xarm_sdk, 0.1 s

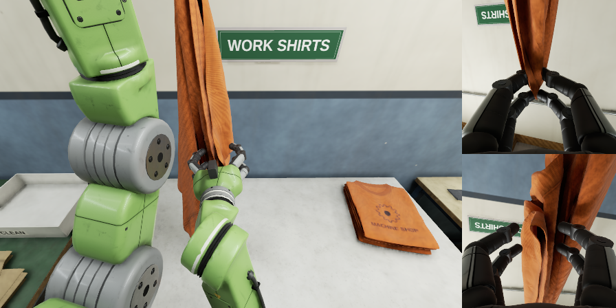R 520 29 530, 99 3 -15, -6 98 -17, 55, tips 19 -36 147, 18 35 146, -18 35 147, -18 -35 146. L 582 87 942, 97 -19 -17, 20 98 0, 0, tips 20 5 146, 18 -5 147, -18 -7 148, -18 3 146. Base. Head 0 37. Camera 121 0 843, 79 0 -61, 0 -100 0
right.set_servo_cartesian([519.6, 28.7, 529.9, -130.9, 76.7, -128.1])
right.set_gripper_position(372)
right.move_thumb(18.6, -35.9, 146.8)
right.move_index(18.4, 35.4, 146.4)
right.move_middle(-18.4, 35.3, 146.6)
right.move_ring(-18.4, -35.2, 146.4)
left.set_servo_cartesian([582.4, 86.6, 942.0, 179.2, 80.5, 167.8])
left.set_gripper_position(0)
left.move_thumb(20.1, 4.7, 146.4)
left.move_index(18.4, -4.7, 147.1)
left.move_middle(-18.4, -6.6, 148.3)
left.move_ring(-18.4, 2.9, 146.3)
base.move(0.0, 0.0, 0.0)
head.move(0.0, 37.2)

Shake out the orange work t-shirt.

right.set_servo_cartesian([519.2, 28.9, 530.1, -130.7, 76.7, -128.0])
right.set_gripper_position(303)
right.move_thumb(18.5, -31.0, 146.8)
right.move_index(18.4, 30.5, 146.4)
right.move_middle(-18.4, 30.4, 146.6)
right.move_ring(-18.4, -30.3, 146.4)
left.set_servo_cartesian([581.9, 86.8, 942.4, 179.4, 80.5, 168.0])
left.move_thumb(18.5, -27.7, 123.7)
left.move_index(18.4, 40.0, 110.8)
left.move_middle(-18.4, 40.3, 109.8)
left.move_ring(-18.4, -39.6, 110.7)
